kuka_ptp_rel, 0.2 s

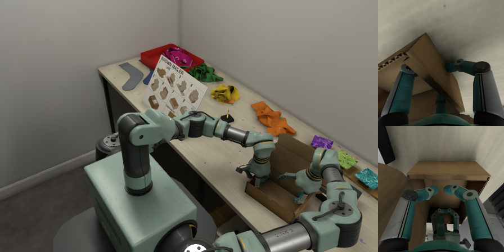R joints 97 25 -107 69 -96 83 38, 628 -140 77, 2 18 -98, -93 36 5, 62, tips 0 -15 146, 14 8 147, -74 43 142. L joints 79 11 -86 73 -136 102 129, 592 23 15, 8 -3 -100, -16 99 -4, 5, tips 0 17 132, 5 -4 130, -6 -4 130. Torso joints 331. Base. Camera -149 -433 984, 48 61 -63, 80 -60 3

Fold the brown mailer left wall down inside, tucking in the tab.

R: GRIP(70.5)
R: SET_middle({middle_x -6.0, middle_y 3.8, middle_z -4.0})
L: GRIP(2.4)
